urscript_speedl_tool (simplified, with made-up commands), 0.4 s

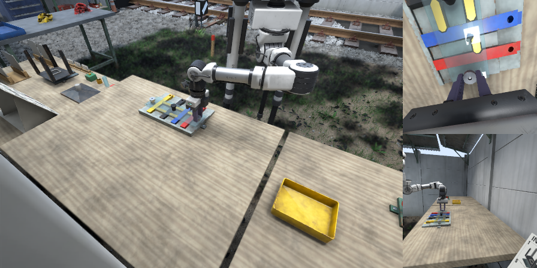R -16 565 695, 0 100 0, 53 0 85, 27. Base. Camera 615, 0 70 72, 100 0 0

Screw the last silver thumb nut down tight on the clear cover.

speedl(in_tool([0.000, 0.000, 0.001, -0.02, 0.00, 1.97]), a=5)
rq_move(255)
set_base([0.000, 0.000, 0.000])
